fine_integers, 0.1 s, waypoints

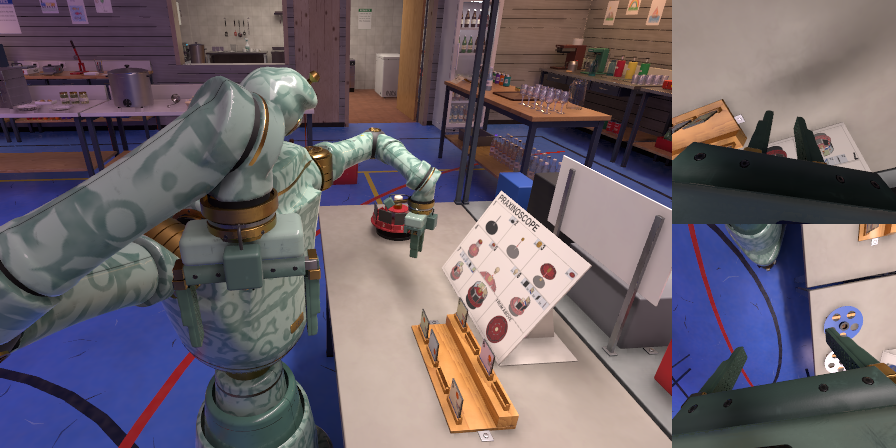R 322 -374 420, 2 0 -100, 85 53 1, 110. L 339 348 146, 0 0 -100, 7 100 0, 30. Base. Camera 545 -661 715, -37 82 -44, 91 41 0
32242,-37365,42019,15131,27377,142,11000,33861,34770,14571,1149,31389,-31,3011,0,0,0

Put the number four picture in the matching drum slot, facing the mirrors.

32336,-37398,41963,15077,27410,132,11000,37190,27610,14096,7728,30408,-166,3011,26,-55,-5
